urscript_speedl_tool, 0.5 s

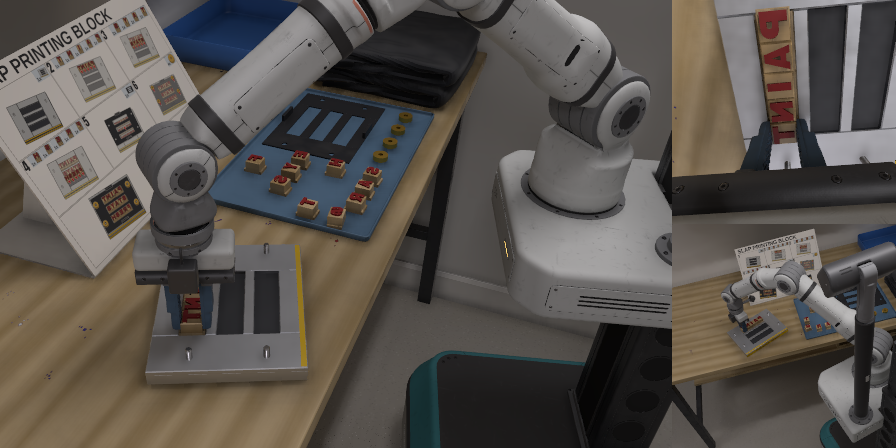R -149 613 636, 0 100 0, 100 0 8, 25. Camera 655, 3 59 81, 100 -5 0

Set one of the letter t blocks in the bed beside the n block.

speedl(in_tool([0.000, -0.001, 0.003, 0.00, 0.00, 0.00]), a=5)
rq_move(174)
